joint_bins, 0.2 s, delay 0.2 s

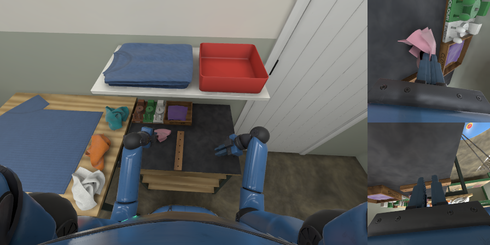R joints 12 2 110 41 -115 -85, 430 -157 89, 0 60 -80, -100 0 0, 15. L joints 0 -8 121 8 -74 -102, 513 189 96, 62 -13 -77, 76 -16 64, 4. Torso joints 619. Head 3 54. Camera 103 4 794, 58 3 -81, 5 -100 0

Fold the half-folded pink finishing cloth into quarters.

128 128 128 128 128 128 42 125 125 128 123 127 136 0 128 128 128
